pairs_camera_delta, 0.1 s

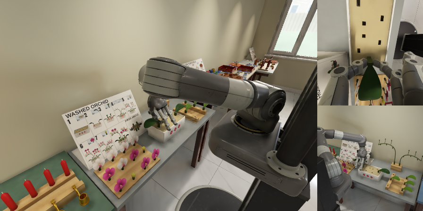R 1 91 923, 10 88 46, 77 22 -60, 11, tips 0 -18 175, 30 102 174, 0 16 177, -30 95 176. Base. Camera 642, 3 -88 -48

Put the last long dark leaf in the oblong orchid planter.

position x=+0 y=+5 z=+3 rotation rx=+0.6 ry=+0.4 rz=+0.5 grip=-10 thumb thumb_x=+0 thumb_y=+27 thumb_z=-14 index index_x=+0 index_y=+6 index_z=-5 middle middle_x=+0 middle_y=-43 middle_z=-26 ring ring_x=+0 ring_y=+0 ring_z=+0 | base forward=+0 left=+0 turn_left=+0.0
